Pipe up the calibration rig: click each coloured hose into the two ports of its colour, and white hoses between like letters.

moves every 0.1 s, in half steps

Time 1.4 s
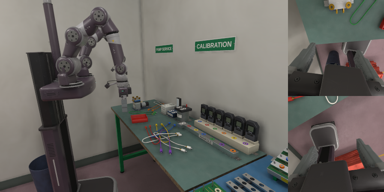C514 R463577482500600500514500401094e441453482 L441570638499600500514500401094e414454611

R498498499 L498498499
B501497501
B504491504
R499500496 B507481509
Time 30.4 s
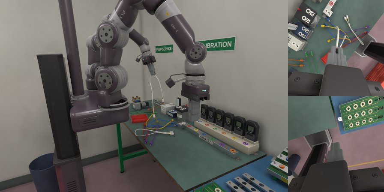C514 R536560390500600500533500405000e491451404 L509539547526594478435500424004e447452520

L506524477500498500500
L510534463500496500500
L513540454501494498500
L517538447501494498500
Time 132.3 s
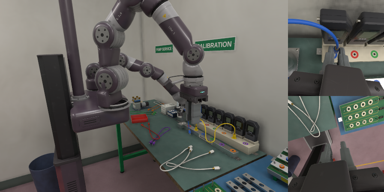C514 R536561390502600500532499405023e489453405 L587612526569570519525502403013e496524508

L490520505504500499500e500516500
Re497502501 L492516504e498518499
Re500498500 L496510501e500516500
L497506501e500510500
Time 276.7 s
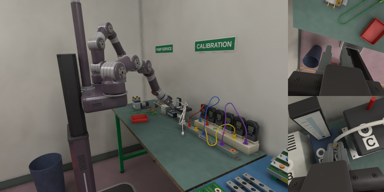C514 R555615579566573514525496403012e493521531 L446560620500600500551500414023e426454573

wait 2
R501498496
hold
R499498496
hold
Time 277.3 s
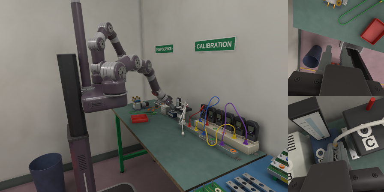C514 R555615579566573514525496403012e493521531 L446560620500600500551500414023e426454573

hold
R498498499501500498500
R497496501501500496500
R496496501
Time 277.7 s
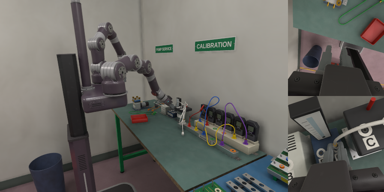C514 R555615579568572514525496403012e493521531 L446560620500600500551500414023e426454574

hold
R499498497
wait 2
R501500496
R501504496
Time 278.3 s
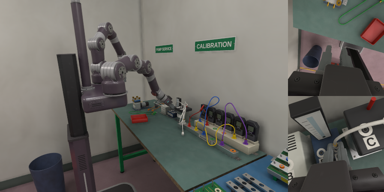C514 R555616579568572514525496403012e493522531 L446560620500600500551500414023e426454573

R499508496
R499510497499500502500
R497512495
R498520493499500504500
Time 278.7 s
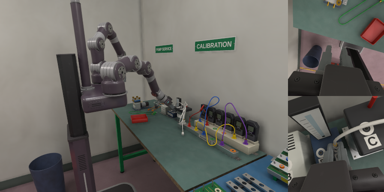C514 R555617579567572514525496403012e493523531 L446560620500600500551500414023e426454574

R499526491496500505500
R499528491496500505500
R499532489496500507500
R499534489
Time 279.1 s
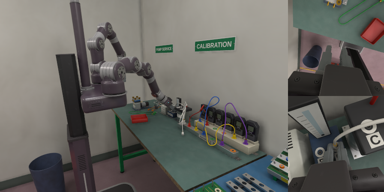C514 R555619579567573513525495403012e493526531 L446560620500600500551500414023e427454574

R499530489
hold
R499522491498500506500
R500512494499500502500
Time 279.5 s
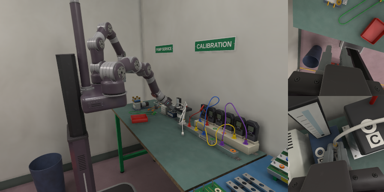C514 R555619579567573514525496403012e493526531 L446560620500600500551500414023e427454574

R500504494
R501496496500500500500
hold
hold
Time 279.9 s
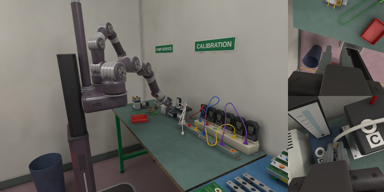C514 R555619579567573514525496403012e493525531 L446560620500600499551500414023e427454574

R501494496501500498511
hold
R501496498
hold
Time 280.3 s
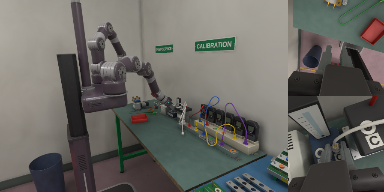C514 R555618579568572514525496403023e493525531 L446560620500600500551500414023e426454573

R495494496e503490505
R477478493
R458456486497500501500
R444428479484498505500
